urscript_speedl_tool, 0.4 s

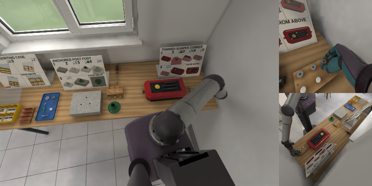R 595 920 551, -39 85 36, 67 0 74, 8, tips 15 30 124, 15 63 126, 6 43 73, -10 40 65, -21 39 59. Base. Camera 956, 0 88 47, 100 0 0

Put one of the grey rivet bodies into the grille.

speedl(in_tool([0.073, -0.024, -0.080, 0.04, 0.02, -0.03]), a=5)
rq_move(246)
set_thumb([0.000, 0.005, -0.002])
set_index([0.000, -0.003, -0.001])
set_middle([0.000, 0.000, -0.003])
set_ring([0.000, 0.003, -0.002])
set_little([-0.001, 0.003, -0.001])
set_base([0.000, 0.000, 0.000])
